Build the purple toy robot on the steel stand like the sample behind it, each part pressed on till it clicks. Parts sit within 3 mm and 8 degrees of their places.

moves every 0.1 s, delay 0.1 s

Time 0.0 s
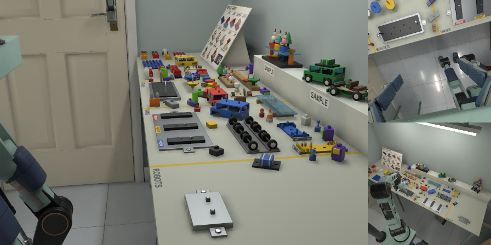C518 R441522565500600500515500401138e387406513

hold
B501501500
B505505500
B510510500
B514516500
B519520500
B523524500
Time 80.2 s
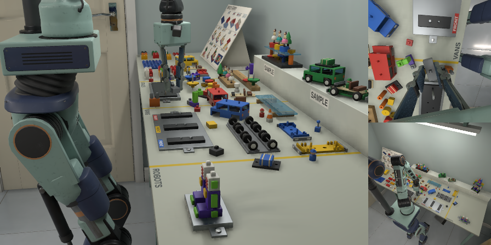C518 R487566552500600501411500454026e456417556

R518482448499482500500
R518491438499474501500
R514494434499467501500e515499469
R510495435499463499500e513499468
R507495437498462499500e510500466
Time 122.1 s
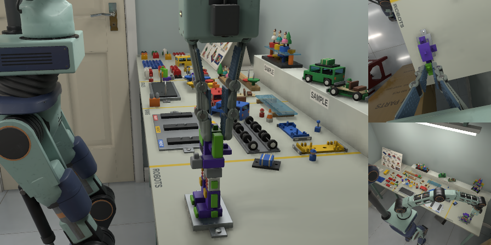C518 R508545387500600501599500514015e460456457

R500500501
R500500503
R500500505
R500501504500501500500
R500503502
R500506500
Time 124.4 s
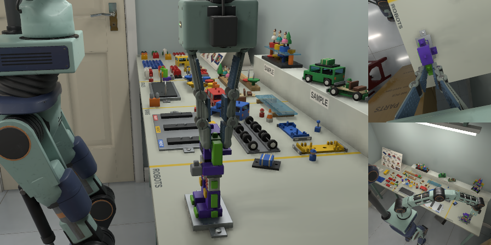C518 R508549389500600501599499513015e460455458

hold
R500510501501500500500
hold
R500511501502500501500
hold
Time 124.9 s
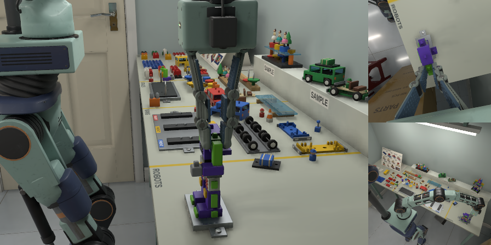C518 R508549389501600502599499513015e460456457

R501501500500500500500
R500501500
hold
hold
hold
R500500499
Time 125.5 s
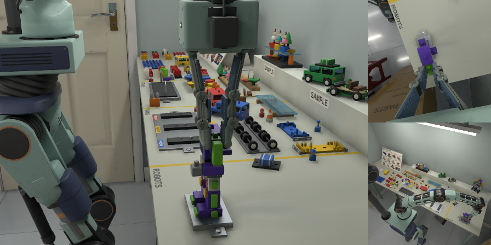C518 R508549389500600502599499513015e460457457

R500500499500500500510
R500500499500500500509
hold
R500500500
R500497500
R501484500
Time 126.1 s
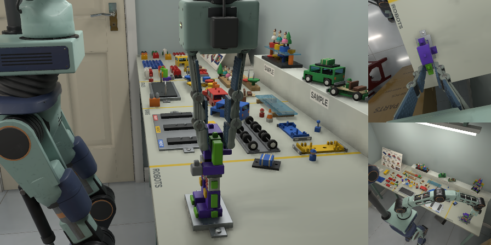C518 R508549388500600502599500513025e460457457

R500472503
R497470519
R495477537
R495487553500499500500
R493498561500498500500
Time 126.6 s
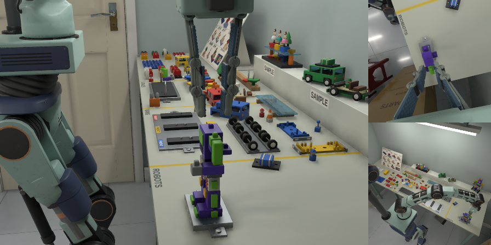C518 R507537396501600502599499513025e457444464

R492503564500497500500
R491504565501497501500
R491505565501497501500
R492505564501496501500e490476534
R492505565501495501500e490479533
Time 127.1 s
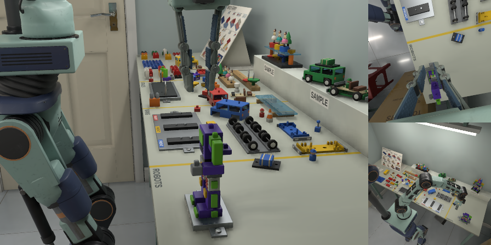C518 R503538431501600500598499518025e451422485

R492504564501495501500e488482530
R492504564501495500500e486484529
R493504563501495500500
R492505565501495501500
R492504563501495501500
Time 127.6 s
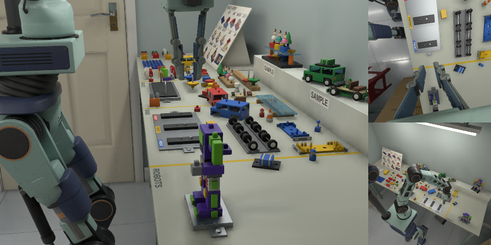C518 R498540466501600501596499528025e443412502

R493504562501495501500
R493504564501495500500
R493504564501495500500
R492504565501495500500
R493504565501495500500
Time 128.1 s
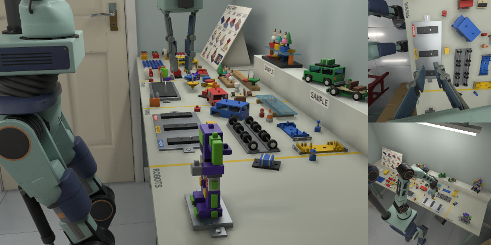C518 R494542501500600500593499537025e436407514

R493504564501495501500
R493504563501495501500
R492505565501495500500
R492504564501496500500
R493504564501495500500
